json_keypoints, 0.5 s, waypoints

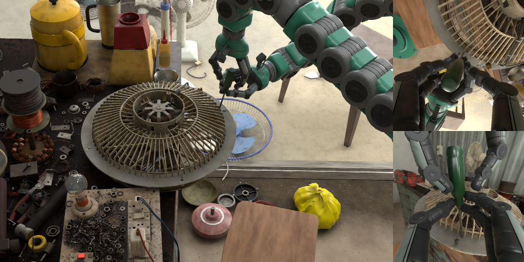R 779 -53 146, 49 87 6, 85 -49 17, 8, tips 0 -13 145, 12 17 146, -12 9 146. L 778 -54 186, 3 -1 -100, 99 -15 3, 38, tips 0 27 145, 12 -32 146, -12 -24 145. Camera 435 1195 1163, 24 -70 -67, -94 -35 3
{"right": {"points": [720.2, -157.1, 138.8, 767.0, -45.8, 144.1, 791.2, -59.8, 148.8], "thumb": [0.0, -12.8, 145.0], "index": [11.5, 17.0, 146.1], "middle": [-11.5, 8.6, 146.1]}, "left": {"points": [774.6, -53.0, 305.8, 806.5, -58.5, 186.7, 749.3, -50.0, 185.0], "thumb": [0.0, 26.9, 145.5], "index": [11.5, -32.3, 146.4], "middle": [-11.5, -23.7, 145.3]}}

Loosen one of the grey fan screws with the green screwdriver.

{"right": {"points": [720.1, -156.9, 138.5, 770.5, -47.6, 144.5, 787.5, -57.5, 147.8], "thumb": [0.0, 2.8, 137.7], "index": [11.5, 4.9, 141.6], "middle": [-11.5, -2.6, 141.2]}, "left": {"points": [774.6, -53.1, 305.8, 806.7, -58.7, 186.7, 749.1, -50.1, 185.0], "thumb": [0.0, 28.3, 145.4], "index": [11.5, -27.6, 146.4], "middle": [-11.5, -27.2, 146.5]}}
